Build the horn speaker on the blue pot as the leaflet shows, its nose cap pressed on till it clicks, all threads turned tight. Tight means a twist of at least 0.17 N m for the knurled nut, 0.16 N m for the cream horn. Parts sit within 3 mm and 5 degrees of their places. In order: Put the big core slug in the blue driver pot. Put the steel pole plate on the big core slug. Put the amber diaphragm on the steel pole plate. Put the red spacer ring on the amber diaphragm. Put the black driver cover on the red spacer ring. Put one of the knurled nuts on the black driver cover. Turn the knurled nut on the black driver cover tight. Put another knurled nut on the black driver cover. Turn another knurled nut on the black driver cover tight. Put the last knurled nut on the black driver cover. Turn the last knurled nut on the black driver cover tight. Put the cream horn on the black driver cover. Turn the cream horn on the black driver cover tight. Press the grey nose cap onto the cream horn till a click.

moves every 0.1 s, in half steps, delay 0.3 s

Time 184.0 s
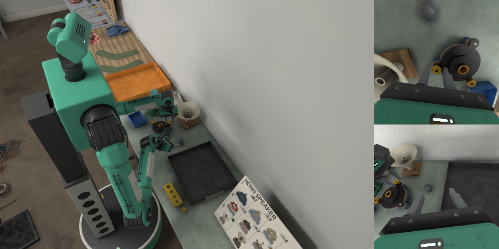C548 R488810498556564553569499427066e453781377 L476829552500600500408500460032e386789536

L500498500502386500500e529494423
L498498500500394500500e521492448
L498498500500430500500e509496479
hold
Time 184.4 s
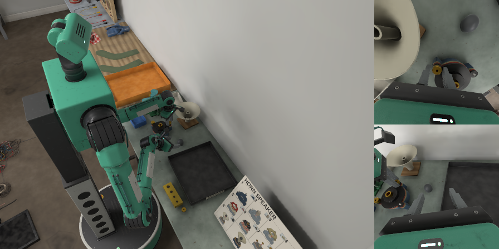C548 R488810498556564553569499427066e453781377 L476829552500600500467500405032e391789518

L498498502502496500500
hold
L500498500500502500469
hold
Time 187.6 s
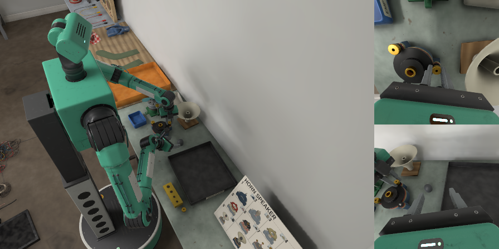C548 R488810498556564553569499427066e453781377 L476829552500600500600500509023e394759593

L498498500500592500500
L498498500500546500500
hold
hold
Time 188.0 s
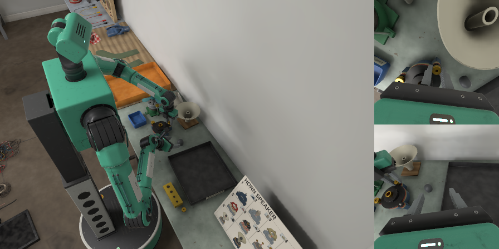C548 R488810498556564553569499427066e453781377 L476829552500600500577500436023e398752598

L498498500502500500510
L498498500502498500509
L500498498500498500500
L500498498
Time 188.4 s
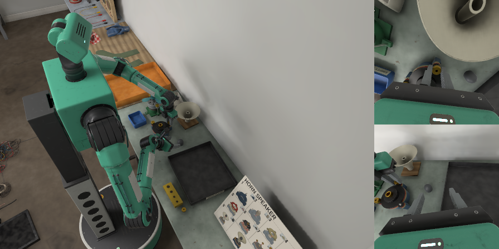C548 R488810498556564553569499427066e453781377 L476829552500600500573500432032e398752598

L500498498500492500500
L500498498500456500500
L498498498500418498500
L498498500500398498500
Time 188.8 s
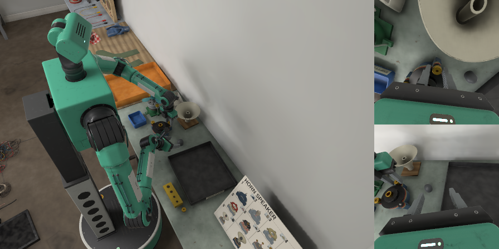C548 R488810498556564553569499428066e453781377 L476829552499600500575501434032e398752598

L498498500500392500500
L498498500500392500500
L498498498500392500500
L498498498500392500500
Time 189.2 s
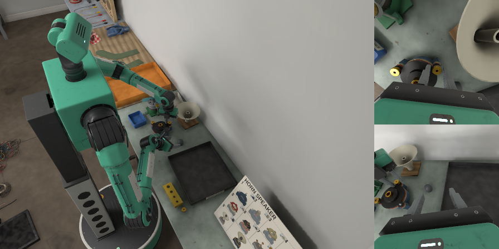C548 R488810498556564553569499428066e453781377 L476829552500600500600500494032e395758594

L500500498502392500500
L498500500502392500500
L498498498500390500500
L498498500500392500500
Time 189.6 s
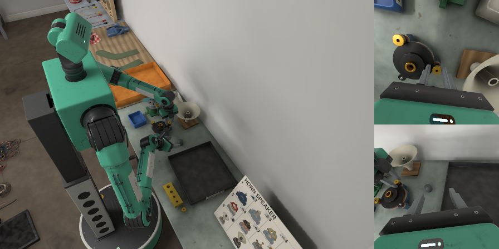C548 R488810498556564553569499428066e453781377 L476829552500600500576500565032e391765587

L498498498500392500500
L498498500500392500500
L500498500500392500500
L500500500502392500500
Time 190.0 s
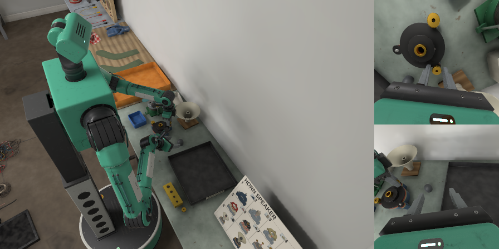C548 R488810498556564553569499428066e453781377 L476829552500600499507501600032e387773578

L498500500502394500500e493530445
L498498498502392500500
L498498500500392500500
L498498498500390498500
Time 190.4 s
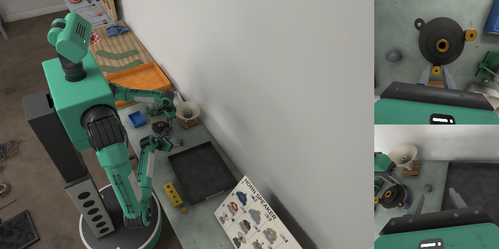C548 R488810498556564553569499427066e453781377 L476829552500600499435500576032e385780567

L500498500502392498500
L500498498502392500500e506522426
L498498500500392500500
L498500500500392500500
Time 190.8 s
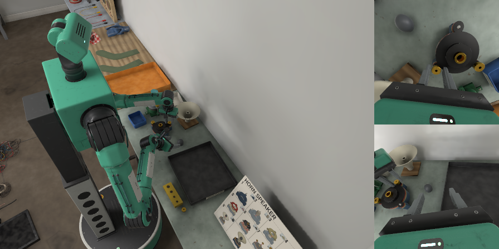C548 R488810498556564553569499427066e453781377 L476829552501600500400501509032e384786552

L498498500502392500500
L498498500502392500500e519504418
L498498500500392500500
L500500500500392500500e527496421
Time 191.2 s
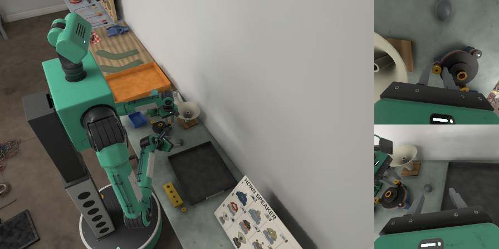C548 R488810498556564552569499427066e453781377 L476829552500600500423500436032e386789535

L500500498502400500500
L498498500502436500500
hold
hold
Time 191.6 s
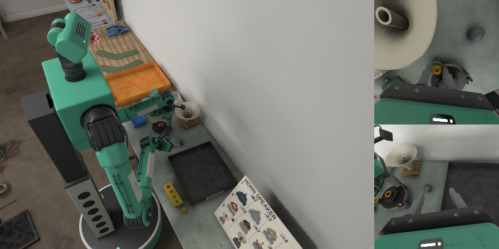C548 R488810498556564553569499427066e453781377 L476829552500600500488500401032e391788518

hold
hold
L498498500500500500469
hold
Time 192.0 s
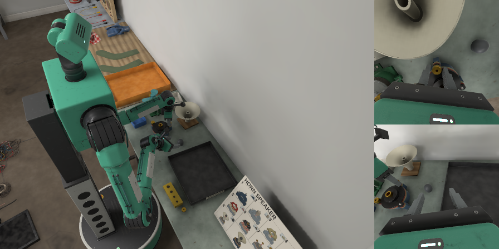C548 R488810498556564553569499428066e453781377 L476829552500600500499500400032e392788515

hold
hold
L500498500500524500500
L500498500500570498500e482508558
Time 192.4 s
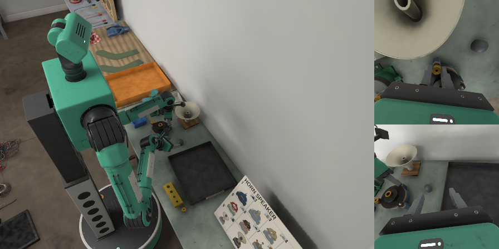C548 R488810498556564553569499427066e453781377 L476829552500600500499500400023e392788515

L500498500500604498500
L500498500500616498500
L500498500500616500500e479496596
L500498500500618500500
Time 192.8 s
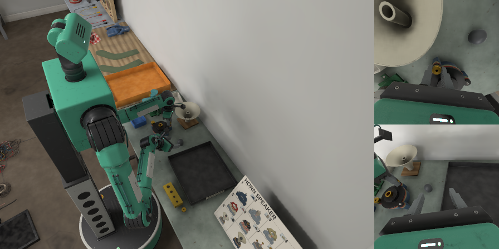C548 R488810498556564553569499428066e453781377 L476829552500600500459500409023e389789525

L500498498500618498500
L498498498500618498500
L498498498500618500500e496476592
L498498498500618500500
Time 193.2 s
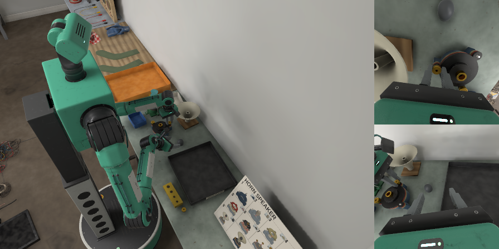C548 R488810498556564553569499428066e453781377 L476829552500600500405500469023e385788544

L498498498500616500500
L498498498500616500500
L496498497500616500500
L496498497500616500500
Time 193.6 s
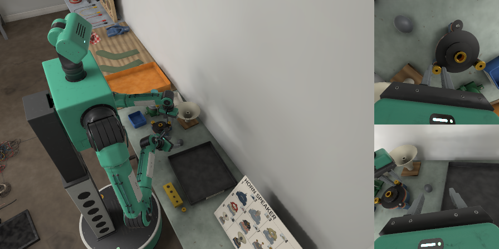C548 R488810498556564552569499427066e453781377 L476829552500600500414500550023e384782561

L496498497500618500500
L496498497500618500500
L496498497500616500500
L496498499500616500500
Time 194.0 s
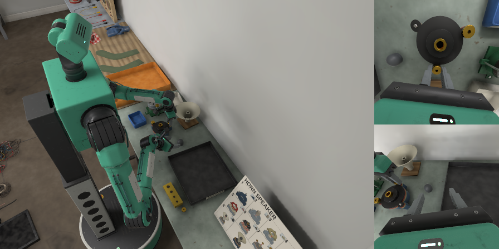C548 R488810498556564552569499427066e453781377 L477829552500600500479500598023e386775575

L496498499500616500500
L496498499500616500500
L496498499502616500500
L496498499502618500500
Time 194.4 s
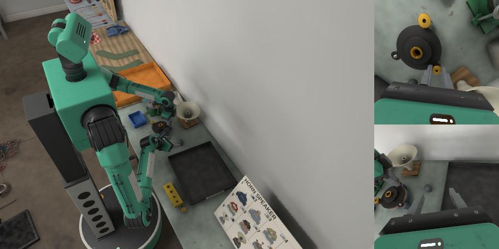C548 R488810498556564553569499427066e453781377 L477829552500600499559500581023e390767585

L496498499502618500500
L496498499502616500500
L496498499500616500500
L498498500500616500500
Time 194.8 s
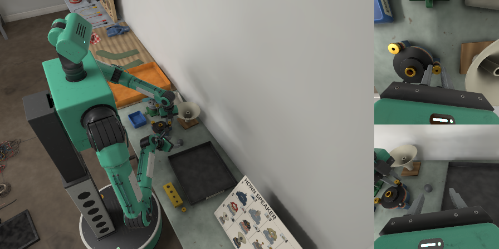C548 R488810498556564553569499427066e453781377 L476829552500600500599500510023e394759593

L498498500502592500500
L498498500502548500500
hold
hold
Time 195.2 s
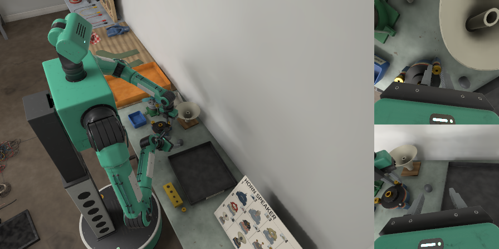C548 R488810498556564553569499427066e453781377 L476829552500600500578500438023e398753598

hold
L498498500500498500510
L498498500500498500508
hold
hold
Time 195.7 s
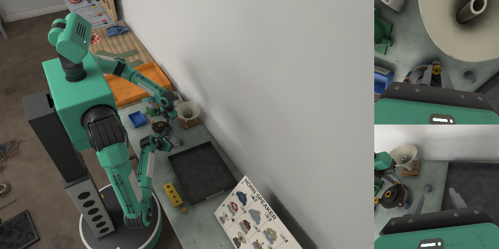C548 R488810498556564553569499427066e453781377 L476829552500600500574500433023e398752598

L500496498502476500500
L500496498502434500500
L500498498500402500500
L498500500500390500500
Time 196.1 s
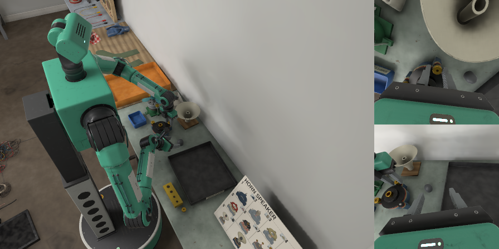C548 R488810498556564553569499428066e453781377 L476829552500600500575500434031e398752598

L498500500500390500500
L498498500500388500500
L500498498500388500500
L500498498502388500500
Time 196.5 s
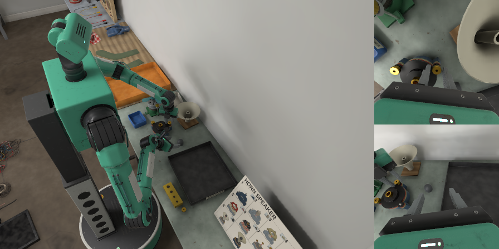C548 R488810498556564553569499428066e453781377 L476829552499600500600501497031e394759593

L498498500502388500500
L498498500502390498500
L498498498500390498500
L498498498500388500500
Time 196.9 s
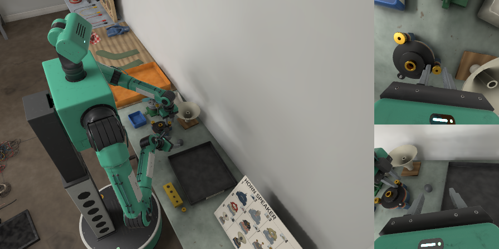C548 R488810498556564553569499428066e453781377 L476829552499600500572501570031e390767586

L500500500500388500500e488532454
L500500500500390500500
L498498500500388500500
L498498498500388500500
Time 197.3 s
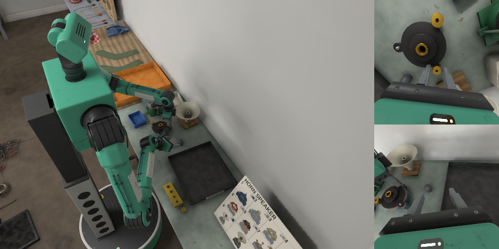C548 R488810498556564553569499428066e453781377 L476829552500600499500501600031e387774577

L498498498502390500500
L498500498502390500500
L498500498500412500500
L498498500500454500500
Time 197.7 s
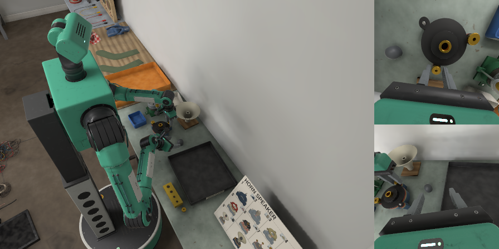C548 R488810498556564553569499427066e453781377 L476829552500600499428501570031e384781564

hold
hold
L498500500500502500469
hold
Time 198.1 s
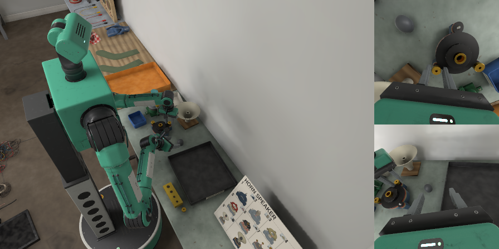C548 R488810498556564553569499427066e453781377 L476829552500600499404500526031e384784556

hold
L498498498
L498498498500508500500
L498498498500544500500
